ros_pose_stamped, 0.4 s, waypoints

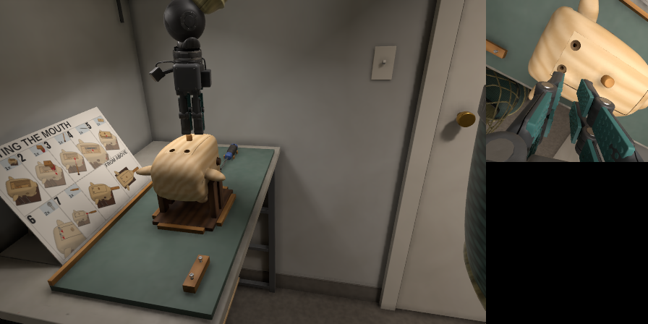R 699 -275 1097, 4 1 -100, 39 -92 1, 19. Base. Camera 293 341 1329, 37 -83 -42, -92 -39 -4
pose: {position: {x: 0.6993, y: -0.2755, z: 1.0969}, orientation: {x: 0.980, y: 0.201, z: 0.019, w: 0.001}}
gripper: {position: 0.0193}
base: {forward: 0.0000, left: 0.0000, turn_left: 0.000}

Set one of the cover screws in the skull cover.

pose: {position: {x: 0.6414, y: -0.2047, z: 1.0637}, orientation: {x: 0.999, y: 0.012, z: 0.048, w: 0.007}}
